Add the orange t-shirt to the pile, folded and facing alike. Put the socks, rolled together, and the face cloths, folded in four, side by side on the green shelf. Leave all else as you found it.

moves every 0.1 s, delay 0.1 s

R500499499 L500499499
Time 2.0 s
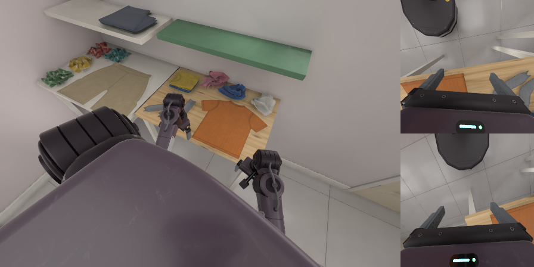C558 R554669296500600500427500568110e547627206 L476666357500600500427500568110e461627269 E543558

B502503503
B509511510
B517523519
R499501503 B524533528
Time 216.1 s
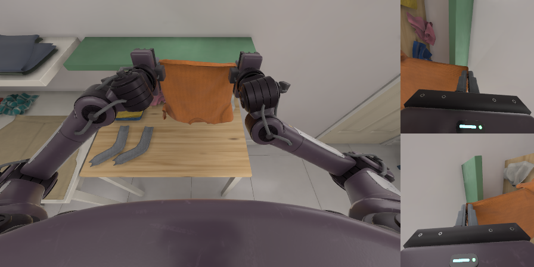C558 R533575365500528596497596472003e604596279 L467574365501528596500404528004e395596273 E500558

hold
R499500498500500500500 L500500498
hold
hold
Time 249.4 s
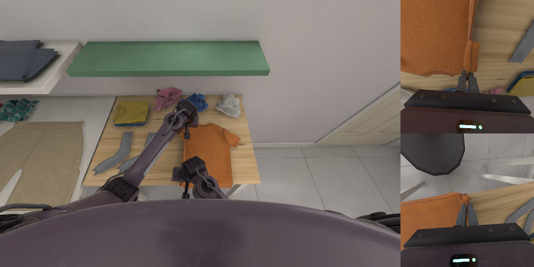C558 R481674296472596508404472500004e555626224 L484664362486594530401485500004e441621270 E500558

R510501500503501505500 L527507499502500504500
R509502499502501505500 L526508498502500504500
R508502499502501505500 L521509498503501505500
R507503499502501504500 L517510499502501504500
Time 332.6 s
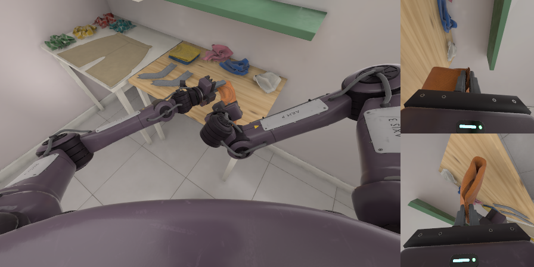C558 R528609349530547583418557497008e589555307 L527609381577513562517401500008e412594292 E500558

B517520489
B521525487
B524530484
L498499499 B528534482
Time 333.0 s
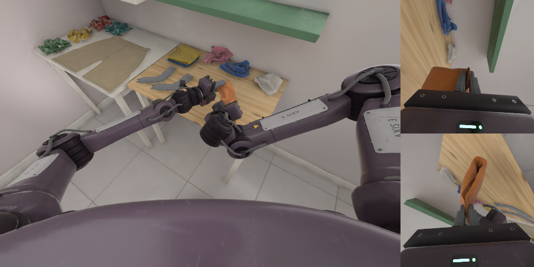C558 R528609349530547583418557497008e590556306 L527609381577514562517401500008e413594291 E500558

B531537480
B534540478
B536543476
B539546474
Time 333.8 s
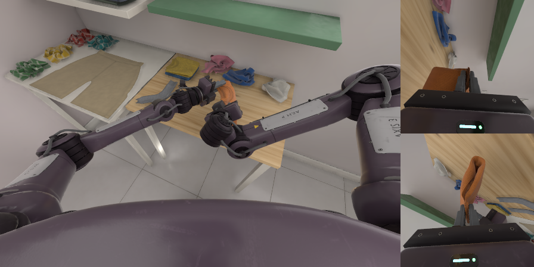C558 R529609349530547583418558497008e592555306 L527609381577513562517401500008e415594289 E500558

B547555470
B547555470
B546554470
B545554470
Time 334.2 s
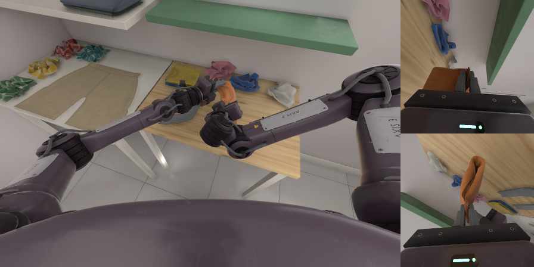C558 R529609349530547583418558497008e592555305 L527609381577513562517401500008e415593289 E500558

B544553470
B544551471
B542549473
B540547474
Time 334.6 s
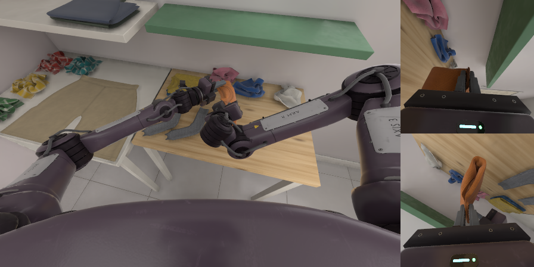C558 R529609349530547583418558497007e592555305 L528609381577513562517401500008e415594289 E500558

B538545475
B535542477
B532539479
B529535481
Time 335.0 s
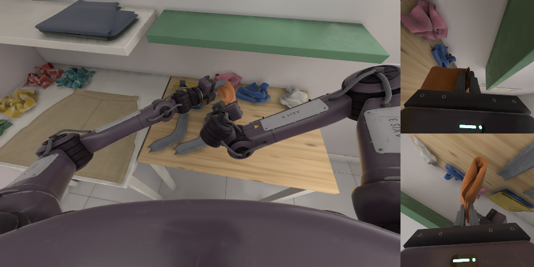C558 R529609349530547583418558497007e591555305 L528609380577513562517401500008e415593289 E500558

B526531483
B522526485
B518522488
B514518491
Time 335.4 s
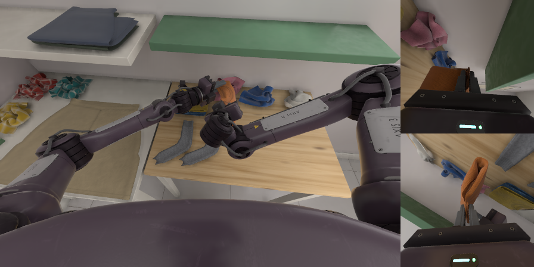C558 R529609349530547583418558497007e591555306 L528609380577513562517401500008e414593290 E500558

B510513493
B506508495
hold
hold
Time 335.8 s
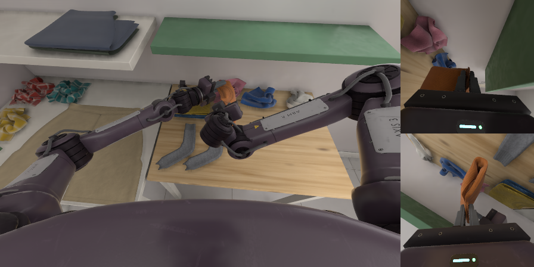C558 R529609349530547583418558497007e590555306 L528609380577513562517401500008e413593291 E500558

hold
hold
hold
hold
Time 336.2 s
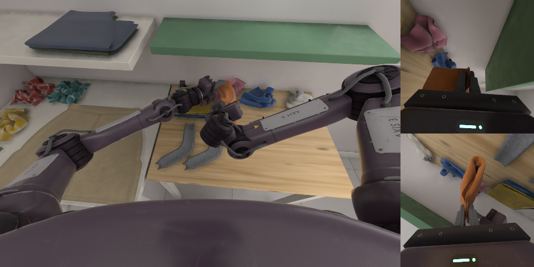C558 R529609349530547583418557497007e589555307 L527609381577513562517401500008e412594292 E500558

hold
hold
hold
hold
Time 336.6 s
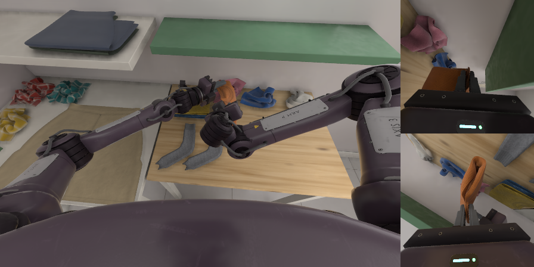C558 R529609349530547583418557497007e589555307 L527609381577513562517401500008e413594292 E500558

hold
hold
hold
hold
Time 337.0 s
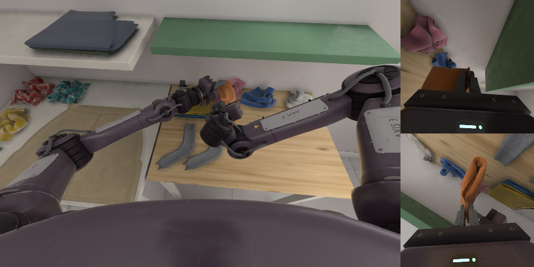C558 R529609349530547583418557497007e590555307 L527609381577513562517401500008e413593292 E500558

hold
hold
hold
hold
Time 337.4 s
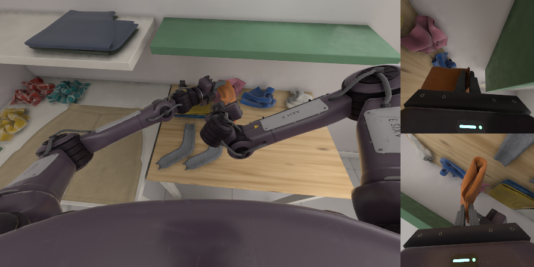C558 R529609349530547583418557497007e589555307 L527609381577513562517401500008e413593292 E500558

hold
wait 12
B501502500
B505510501
B509520502
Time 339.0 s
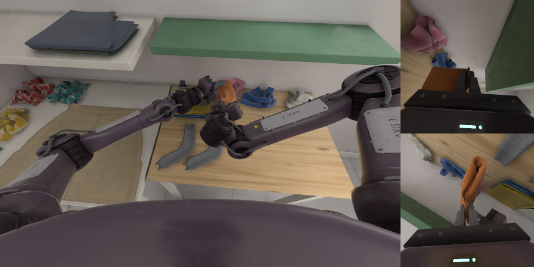C558 R528609349530547583418557497007e589555307 L527609381577513562517401500008e412594292 E500558

B512526503
B510522503
hold
hold
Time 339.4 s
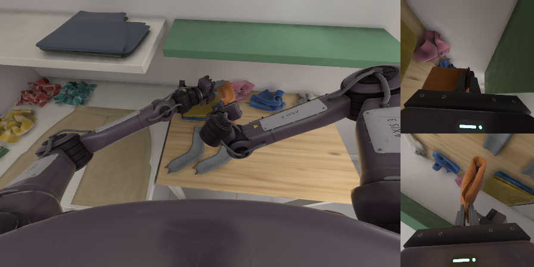C558 R529609349531548582419558497007e592556305 L528609380577513562516401501008e415593291 E500558

hold
hold
hold
hold
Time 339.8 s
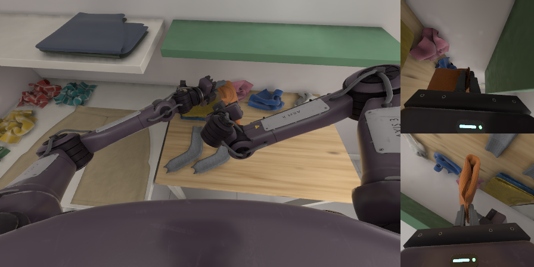C558 R528609349530547583418557497007e588555307 L527608381577514562517401500008e411594293 E500558

hold
hold
hold
hold
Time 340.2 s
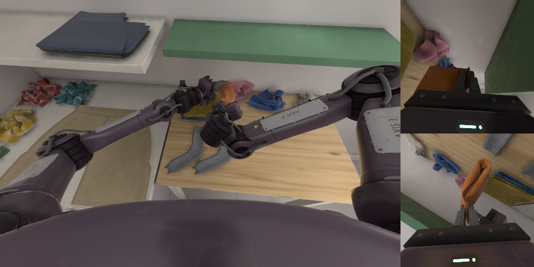C558 R529609349530547583418558497007e590555307 L527609380577513562517401500008e413593292 E500558

hold
hold
hold
hold
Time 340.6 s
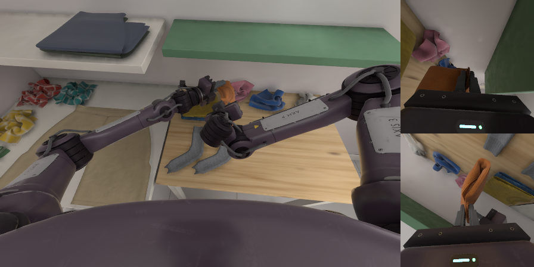C558 R529609349530547583418557497007e590555307 L527609381577513562517401500008e413594292 E500558

hold
hold
hold
hold
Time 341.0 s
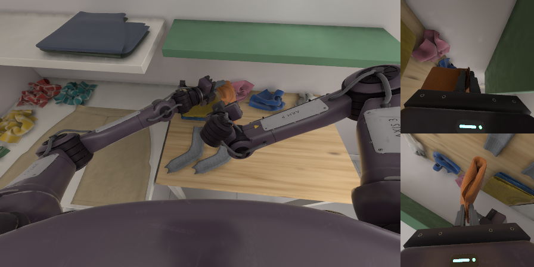C558 R529609349530547583418557497007e589555307 L527609381577513562517401500008e413594292 E500558

hold
hold
hold
hold
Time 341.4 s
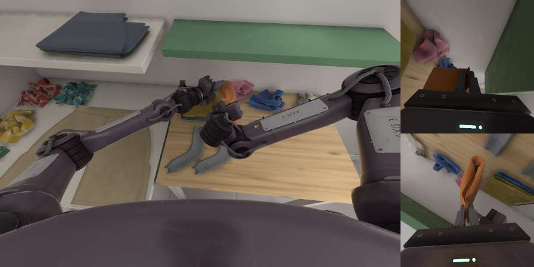C558 R529609349530547583418557497007e589555307 L527609381577513562517401500008e413594292 E500558

hold
hold
hold
hold
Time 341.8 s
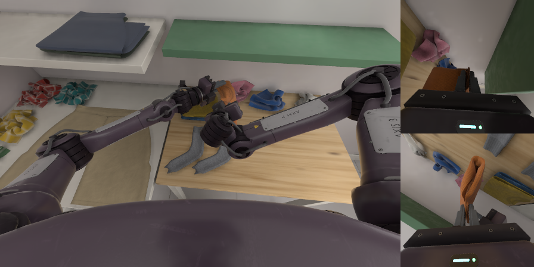C558 R529609349530547583418557497007e589555307 L527609381577513562517401500008e413594292 E500558

hold
hold
hold
hold
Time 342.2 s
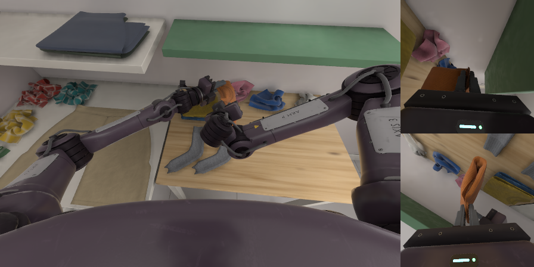C558 R529609349530547583418557497007e589555307 L527609381577513562517401500008e413594292 E500558

hold
hold
hold
hold
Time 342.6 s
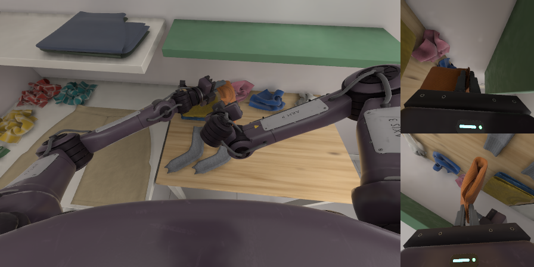C558 R529609349530547583418557497007e589555307 L527609381577513562517401500008e413594292 E500558

hold
hold
hold
hold
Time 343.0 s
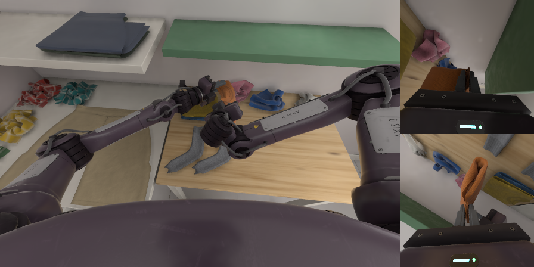C558 R529609349530547583418557497007e589555307 L527609381577513562517401500008e413594292 E500558

hold
hold
hold
hold
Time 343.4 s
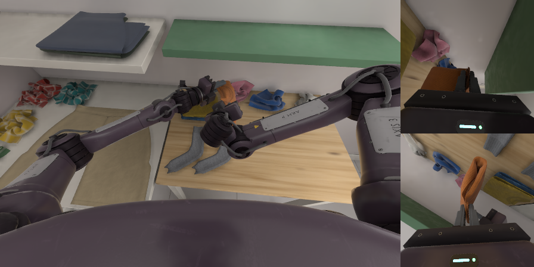C558 R529609349530547583418557497007e589555307 L527609381577513562517401500008e413594292 E500558

hold
hold
hold
hold
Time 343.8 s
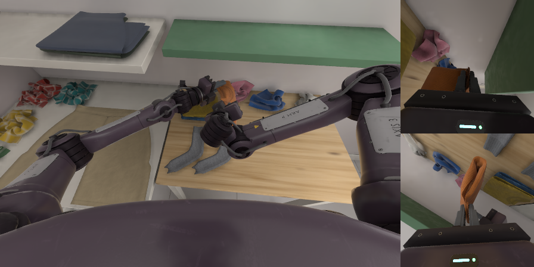C558 R529609349530547583418557497007e589555307 L527609381577513562517401500008e413594292 E500558

hold
hold
hold
hold
hold
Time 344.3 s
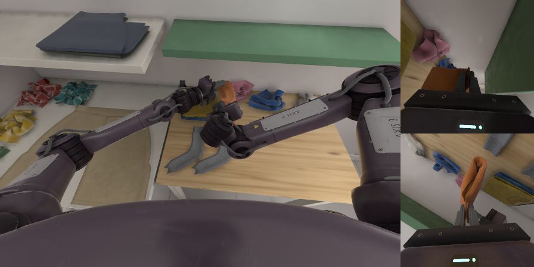C558 R529609349530547583418557497007e589555307 L527609381577513562517401500008e413594292 E500558

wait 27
R497500506500501500500e501513499 L498500506500501500500
R494501514500503500500e499522499 L496501515500503501500
R492502521501504500500 L495501522500504501500
R489502525501504500500 L495501525500504501500
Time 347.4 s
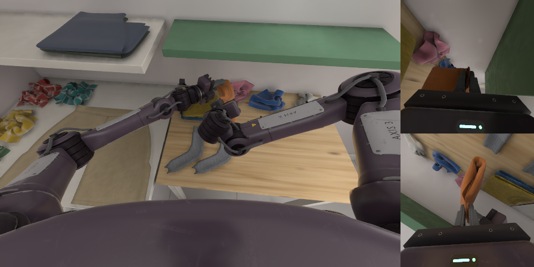C558 R527609352532548582418558499007e589560307 L526609384579514560517402500008e413592294 E500558

R488502526501504500500 L494503527501504501500
R488502527501504500500 L493502527501505501500
R488502526501504500500 L493502527500504501500
R489501524500504501500 L494501525500504501500
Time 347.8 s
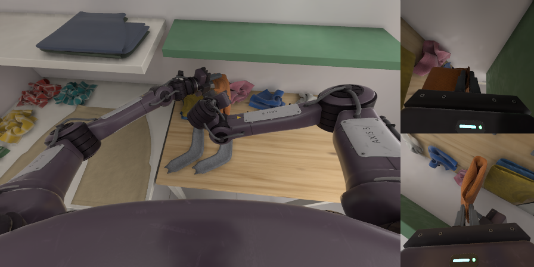C558 R523611364537547580418558504007e583569307 L524611396582514555518402499008e419589299 E500558

R491501521500503501500 L495501521500504501500
R494501516501502500500 L496500516
R496499508501501500500 L498500508501501501500
hold
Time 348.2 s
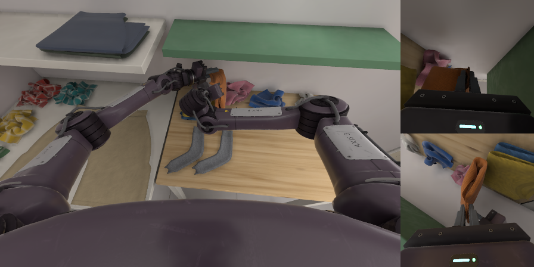C558 R519612374541547578419557508007e575576307 L522612406585515550519402498008e427584303 E500558

hold
R501499498 L500498498500500500500
L500499499
hold
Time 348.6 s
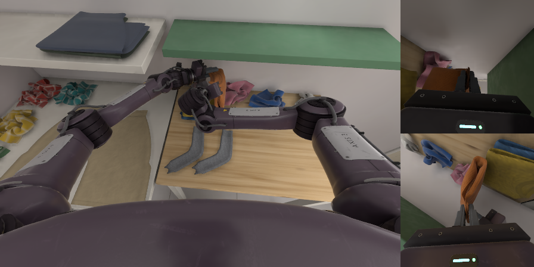C558 R518612375541547578418557508007e575576307 L522612407585516550519402498008e427584304 E500558

hold
hold
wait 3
R497502499 L498502499
R494505499 L495506499500500501500
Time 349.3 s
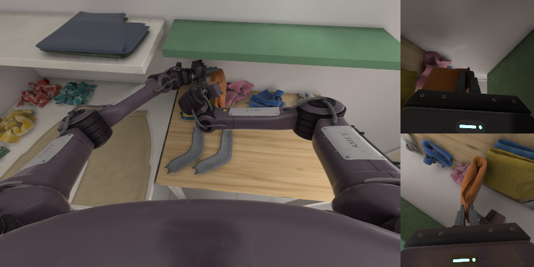C558 R518612375541547578418557508007e575576307 L522612407585516550519402498008e427584304 E500558

R492507499 L493508499501500502500
R491509499 L491509500501500503500
R491511499 L490510500
R490511500 L490510499500500503500
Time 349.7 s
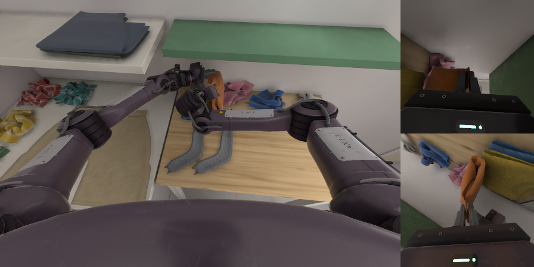C558 R515615375541547578418557509007e572579307 L519616407585518550522402497007e427584304 E500558

R489511500 L489512499500501503500
R488512499 L488512500501501503500
R488513500 L488513500501500504500
R487514500 L487514500500500504500
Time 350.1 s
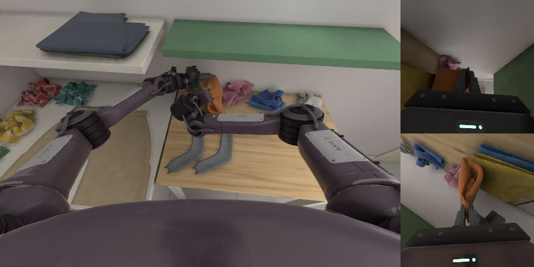C558 R510621376541547578418557509007e566582307 L514621408585521549526403497007e426584304 E500558

R486514500 L486514500500500504500
R487515499 L486514500500500504500
R487514500 L486514499500501503500
R486514500 L487514499501501504500
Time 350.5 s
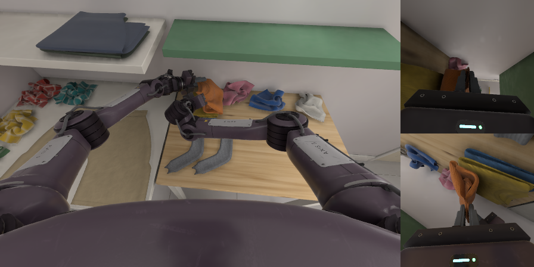C558 R504628377541547578419557509007e559587305 L508628409583526549531405497007e426584303 E500558

R486513500 L487514500501500505500
R487513500 L487513500501500505500
R488513500 L488513499500500504500
R488512499 L488512499500500504500
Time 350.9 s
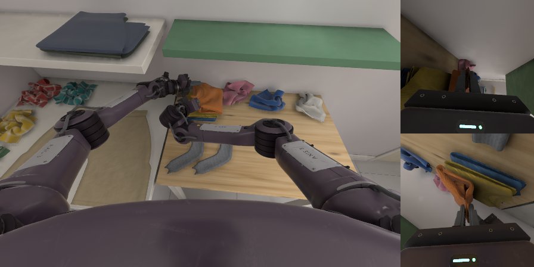C558 R498634377541547578419557509007e552592302 L501634409582530549537407496007e426584304 E500558

R489511499 L489511500501500505500
R489510500501500500500 L489511500501500505500
R490509500 L490510499500500504500
R491508500 L491508499500500503500
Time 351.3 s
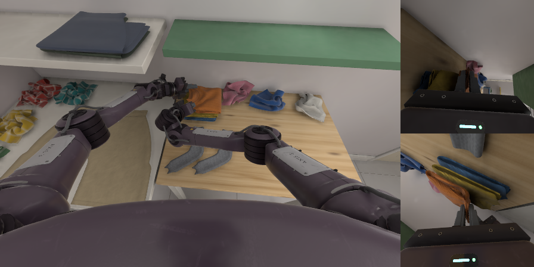C558 R492640378542547578419557509007e544595298 L496640410580535549543410496007e427584304 E500558

R493507499 L493506498501500503500
R495505498 L495505498
R497503498 L497503498500500502500
L500500498500500501500
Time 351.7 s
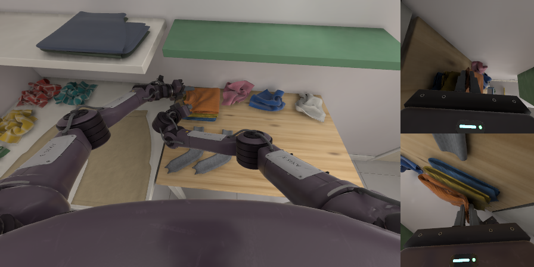C558 R489643378542546578419558509008e539597296 L492644410579538549546411495007e427584304 E500558

hold
hold
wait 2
L501499497
hold
